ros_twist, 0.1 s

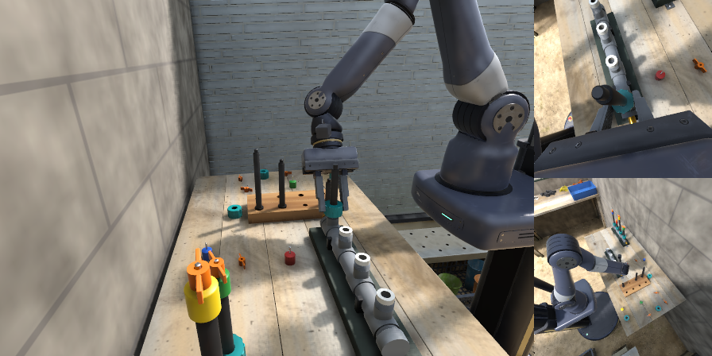R 449 102 99, 3 56 -83, 100 -5 0, 36. Base. Camera 628 636 401, -7 -92 -39, -99 10 -4

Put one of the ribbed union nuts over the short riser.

twist: {linear: {x: -0.013, y: -0.005, z: 0.000}, angular: {x: 0.00, y: -0.01, z: -1.42}}
gripper: {position: 0.028}
cmd_vel: {linear: {x: 0.000, y: 0.000}, angular: {z: 0.00}}
